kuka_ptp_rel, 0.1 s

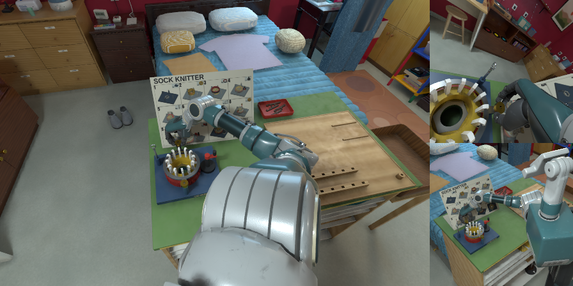R joints -19 47 28 87 67 -57 -29, 400 -534 98, 0 0 -100, 100 5 0, 19, tips 14 29 124, 24 63 126, 6 63 125, -10 40 60, -21 40 54. Torso joints 805. Base. Head -70 50. Camera 78 -79 742, 22 -60 -77, -94 -34 0

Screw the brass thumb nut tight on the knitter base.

PTP_REL {A1 1.92, A2 -3.56, A3 0.17, A4 2.91, A5 -11.44, A6 -3.09, A7 12.93}
GRIP(4.0)
SET_ring({ring_x 0.0, ring_y 0.9, ring_z -1.5})
SET_little({little_x -0.5, little_y 1.1, little_z -1.1})
